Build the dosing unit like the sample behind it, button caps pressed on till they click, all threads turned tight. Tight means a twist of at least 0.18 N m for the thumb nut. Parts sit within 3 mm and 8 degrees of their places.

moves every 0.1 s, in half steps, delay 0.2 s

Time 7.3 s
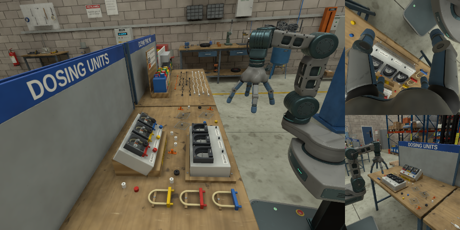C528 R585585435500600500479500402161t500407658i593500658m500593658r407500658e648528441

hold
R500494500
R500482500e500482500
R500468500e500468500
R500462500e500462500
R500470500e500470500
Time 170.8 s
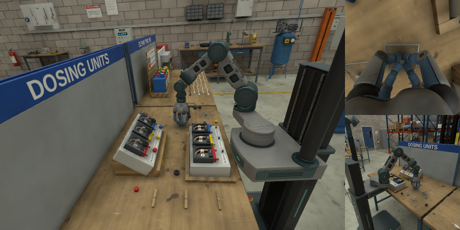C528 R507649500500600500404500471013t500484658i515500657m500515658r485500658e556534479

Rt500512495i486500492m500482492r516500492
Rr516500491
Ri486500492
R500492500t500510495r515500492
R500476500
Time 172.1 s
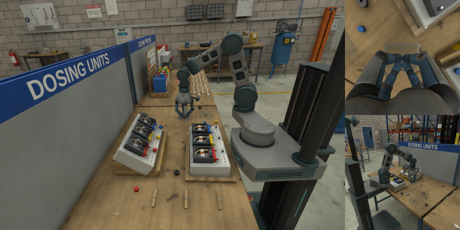C528 R513628489499600500400499498008t500485657i513500657m500513657r486500657e571524470

R550456401499570498500i482500489
R547468405497568499500e561498500
R540486418497558499500
R532504436497546499500
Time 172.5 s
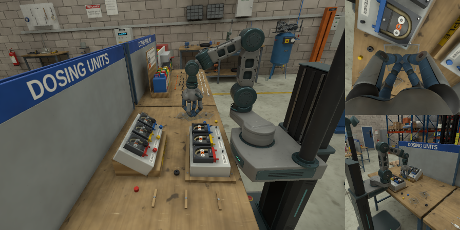C528 R523616468500600501411499546008t500486657i513500657m500513657r486500657e589521463

R518520457496530497500
R508530477497516499500
R504526491499506498500
hold
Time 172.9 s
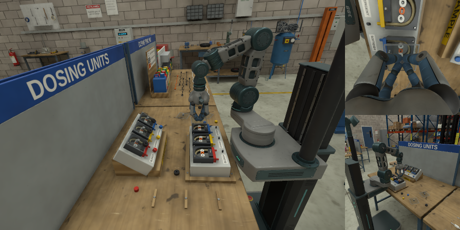C528 R529616454500600500432500574008t500486657i513500657m500513657r486500657e595521464

R499502498t500511494i485500491m500481489r517500490
Rt500509495i488500493m500484491r514500492
hold
hold
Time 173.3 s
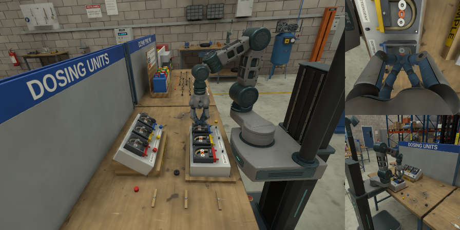C528 R530619453501600500434500576008t500485657i513500657m500513657r486500657e593521464

R501504502501500502500
R501506502
R501508502
R500510500
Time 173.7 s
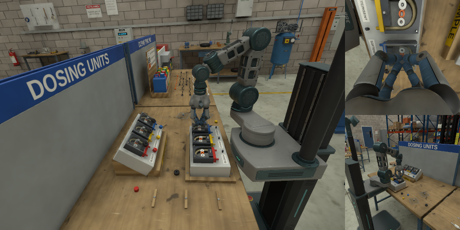C528 R530620453500600500435500576009t500485657i514500657m500513657r486500657e593521464

R500512500
R500512500
R500512500i488499494
R500512500
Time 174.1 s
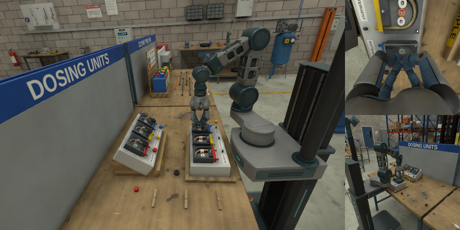C528 R530622454500600500434500576009t500485657i514500657m500513657r486500657e592521464

R500510500
R502506499
hold
R500500500t500512494i485499492m501480488r517499491
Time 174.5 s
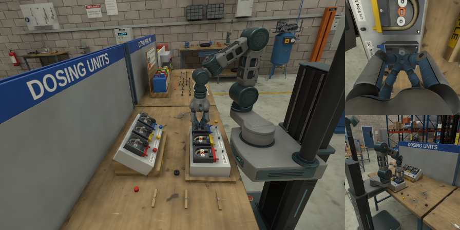C528 R530624454500600500434500576009t500485657i514500657m500512657r486500657e591521464

Ri485499492m501480488r517499491
Ri485499492m501480488r517499491
Ri486499492m501480488r517499490
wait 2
R500500500500502500500t500507497i491499496m501488494r510499495
R500498500t500501499i499500499m500498499r502500499
R500498500500502500500t500498500i502500500m500502500r498500500
Rt500496500i504500500m500504500r496500500
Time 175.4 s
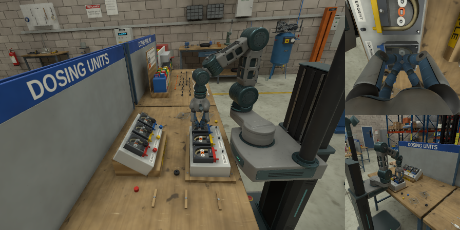C528 R530624453500600501435500576009t500485657i514500657m500513657r486500657e591521464

Rt500496500i504500500m500504500r496500500
hold
Ri503500500m500505500r497500500
R500498500t500495500i506500500m500508500r494500500
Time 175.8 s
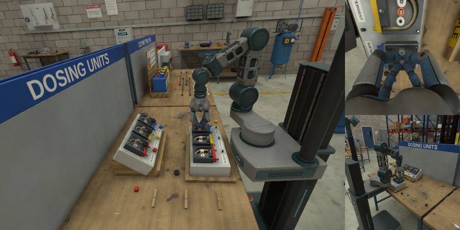C528 R530624453500600501436500576017t500481657i518500657m500517657r482500657e591521464

R500484500t500490500i511500500m500513500r489500500
R501468502r490500500
R500462509m500507500
R495464521
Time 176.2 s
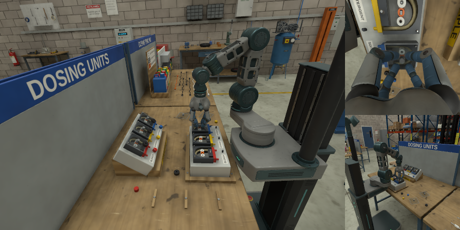C528 R530622454500600501435500576034t500473657i525500657m500526658r474500658e592521464

R488476542500496500500i502500500
R484490565500494500500
R479506590500494500500
R474520606500492500500
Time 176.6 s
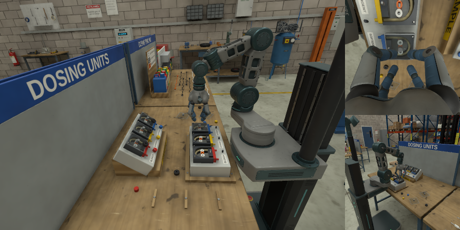C528 R529615460500600500434500575042t500470657i530500657m500530658r470500658e595521464

R473530616500490500500
R473534616503490501500e444510532
R473536616503492501500
R475540615503492501500
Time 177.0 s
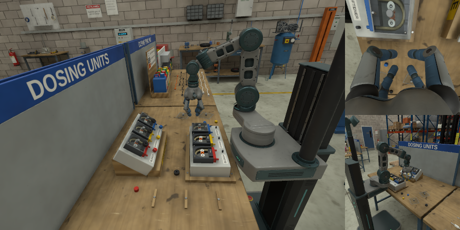C528 R523620483500600499430501571042t500470657i531500657m500531658r470500658e587521465

R470544615501490502500
R472544614501490502500
R474544613503492501500
R474544609503492501500
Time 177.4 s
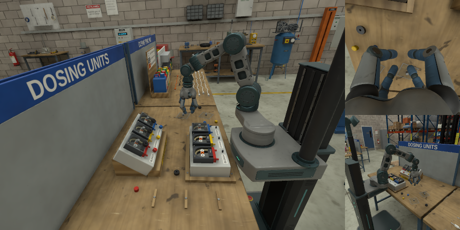C528 R518628507500600499425501566042t500470657i531500657m500531658r470500658e574526475

R473542595503492501500
R478536579503494501500
R484530556504496503500e480536535
R489524535501496502500
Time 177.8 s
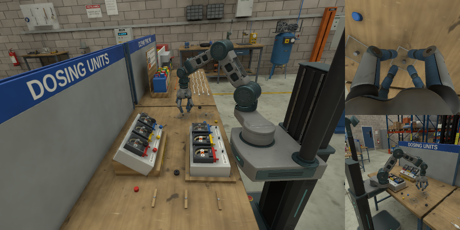C528 R513637529501600499421501562042t500470657i531500657m500531658r470500658e562535489

R495512516501498502500
R496504505
hold
hold
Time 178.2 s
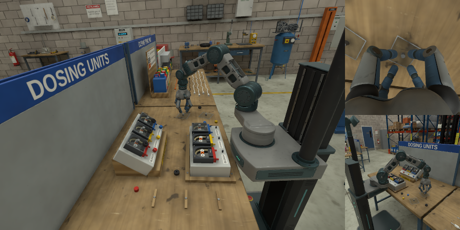C528 R511641536500600499420500560042t500470657i531500657m500531658r470500658e559540495

R500514500t500505500i496500500m500495500r505500500
R500528500502500499500
R500534500i496500500m500495500r505500500
R499532498t500505500i496500500m500495500r505500500
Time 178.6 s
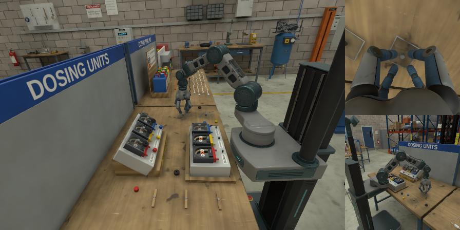C528 R511643536500600500420500560038t500472657i529500657m500529658r472500658e559541495

R500522500t500505500i496500500m500495500r505500500
R500512500t500505500i496500500m500495500r505500500
Rt500505500i496500500m500495500r505500500
R500502500500502500500t500505500i496500500m500495500r505500500
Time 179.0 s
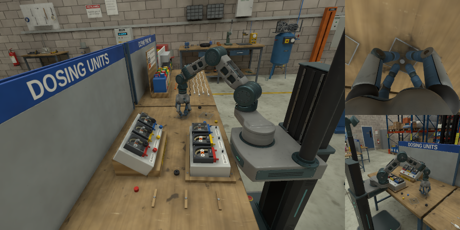C528 R511649536500600500420500560026t500478657i525500657m500523658r477500658e556543496

R500500500t500505500i496500500m500495500r505500500
R500500500500498500500t500505500i496500500m500495500r505500500
R500498500500498500500t500505500i496500500m500495500r505500500
R500500500500502500500t500505500i496500500m500494500r505500500
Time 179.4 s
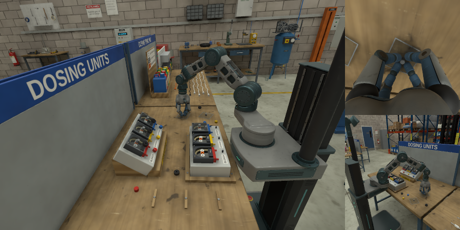C528 R511649536500600500421500561014t500484657i520500657m500517658r483500658e556543496

R500500500500502500500t500500499i496500500m500499499r501500499
R500500500500498500500t500499499i496500500m500500499r500500499
Ri495500500
Rt500504498i497500498m500493497r506500497
